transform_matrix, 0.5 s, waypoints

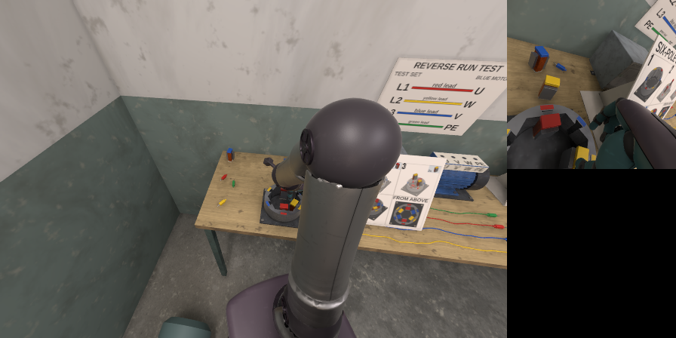R 425 -154 113, 1 0 -100, 40 -91 1, 29, tips 15 16 124, 15 78 126, 6 44 74, -10 40 66, -22 39 60. Camera 19 133 735, 68 -18 -71, -26 -97 0
matrix: 0.914 0.405 0.010 0.425 0.405 -0.914 -0.001 -0.154 0.009 0.005 -1.000 0.113; gripper: 0.029; thumb: 0.015 0.016 0.124; index: 0.015 0.078 0.126; middle: 0.006 0.044 0.074; ring: -0.010 0.040 0.066; little: -0.022 0.039 0.060

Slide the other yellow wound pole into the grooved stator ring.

matrix: 0.929 -0.371 0.003 0.531 -0.371 -0.929 -0.001 -0.181 0.003 0.000 -1.000 0.114; little: -0.021 0.039 0.059
